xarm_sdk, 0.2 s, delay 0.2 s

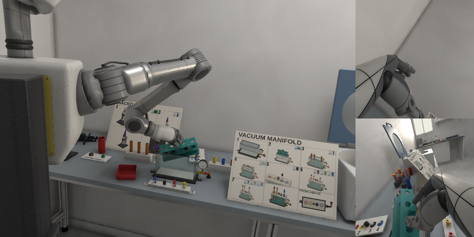R 397 -485 998, 65 -42 -64, -48 -87 9, 18, tips 15 26 134, 16 75 136, 7 47 80, -11 43 71. L 599 100 1222, 54 -83 -16, -81 -45 -38, 104, tips 9 10 133, 25 -112 135, 7 -113 135, -11 -113 131. Base. Camera -732 -347 1416, 96 -12 -27, -10 -99 7
right.set_servo_cartesian([397.1, -485.0, 998.2, 171.8, -50.1, -22.7])
right.set_gripper_position(149)
right.move_thumb(14.6, 26.5, 134.3)
right.move_index(16.3, 75.1, 135.9)
right.move_middle(7.2, 46.6, 79.8)
right.move_ring(-11.0, 43.2, 71.1)
left.set_servo_cartesian([598.6, 99.6, 1221.7, -113.0, -65.9, -125.9])
left.set_gripper_position(850)
left.move_thumb(8.8, 9.9, 133.1)
left.move_index(24.9, -112.5, 134.8)
left.move_middle(6.5, -112.5, 135.3)
left.move_ring(-11.4, -113.2, 131.3)
base.move(0.0, 0.0, 0.0)

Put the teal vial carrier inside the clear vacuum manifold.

right.set_servo_cartesian([396.7, -485.7, 997.3, 171.8, -50.0, -22.6])
right.set_gripper_position(52)
right.move_thumb(16.1, 34.4, 134.3)
right.move_index(17.4, 65.0, 135.0)
right.move_middle(7.1, 46.6, 79.8)
right.move_ring(-11.1, 43.0, 70.9)
left.set_servo_cartesian([598.6, 99.8, 1221.7, -112.8, -65.9, -126.0])
